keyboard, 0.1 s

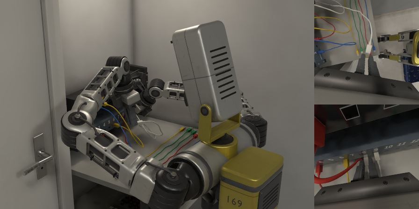R -115 741 1723, -56 76 34, 52 1 85, 13. L -80 605 1382, 20 97 14, 55 1 -83, 10. Base. Camera 832, 0 37 93, 100 0 0

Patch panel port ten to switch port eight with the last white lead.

R> a2 w1 x13 L> x10
